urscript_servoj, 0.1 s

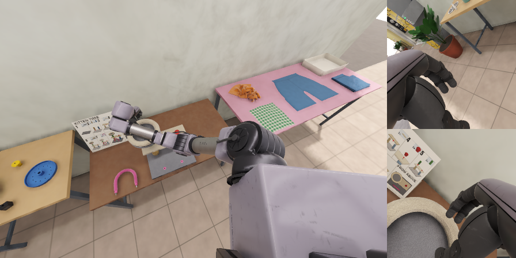R joints 32 20 77 -12 -93 45, 559 -509 1128, -15 -1 -99, 52 -85 -7, 48, tips 15 15 124, 23 78 125, 5 79 125, -11 40 66, -27 38 59. L joints -8 20 112 5 -58 5, 467 389 1037, 15 19 -97, -99 4 -15, 54, tips 16 -12 124, 24 -81 126, 5 -81 125, -11 -40 66, -27 -37 59. Torso joints 659. Base. Head -84 56. Camera 167 -71 1760, 6 -56 -83, -99 -11 0
servoj([0.5619, 0.3450, 1.3440, -0.2174, -1.6302, 0.7792]) # right
rq_move(127) # right
set_thumb([0.015, 0.015, 0.124]) # right
set_index([0.023, 0.078, 0.125]) # right
set_middle([0.005, 0.079, 0.125]) # right
set_ring([-0.011, 0.040, 0.066]) # right
set_little([-0.027, 0.038, 0.059]) # right
servoj([-0.1397, 0.3525, 1.9583, 0.0911, -1.0191, 0.0879]) # left
rq_move(111) # left
set_thumb([0.016, -0.012, 0.124]) # left
set_index([0.024, -0.081, 0.126]) # left
set_middle([0.005, -0.081, 0.125]) # left
set_ring([-0.011, -0.040, 0.066]) # left
set_little([-0.027, -0.037, 0.059]) # left
set_torso([0.659])
set_base([0.000, 0.000, 0.0000])
set_head([-1.4644, 0.9769])

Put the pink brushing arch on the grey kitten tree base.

servoj([0.5661, 0.3410, 1.3394, -0.2201, -1.6285, 0.7798]) # right
rq_move(128) # right
set_index([0.023, 0.078, 0.126]) # right
set_middle([0.005, 0.080, 0.125]) # right
set_ring([-0.012, 0.041, 0.065]) # right
servoj([-0.1347, 0.3568, 1.9551, 0.0941, -1.0191, 0.0882]) # left
set_thumb([0.015, -0.012, 0.124]) # left
set_index([0.023, -0.081, 0.126]) # left
set_ring([-0.012, -0.040, 0.066]) # left
set_little([-0.027, -0.037, 0.060]) # left
set_base([0.019, 0.011, 0.0000])
set_head([-1.4624, 0.9770])
